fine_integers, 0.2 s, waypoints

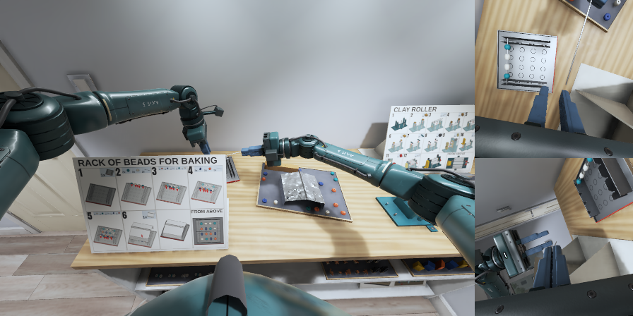R 585 -51 190, 23 94 -26, -14 -23 -96, 1. L 598 85 183, 2 -21 -98, -100 -8 0, 18. Base. Camera 114 -3 571, 76 -3 -65, -4 -100 0
58507,-5076,19034,-18111,2976,-1107,86,59801,8497,18275,21942,-20350,2329,1786,0,0,0

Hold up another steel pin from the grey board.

58506,-5076,19035,-18118,2974,-1112,0,58560,7548,17876,21943,-20359,2337,1786,-1,1,-3
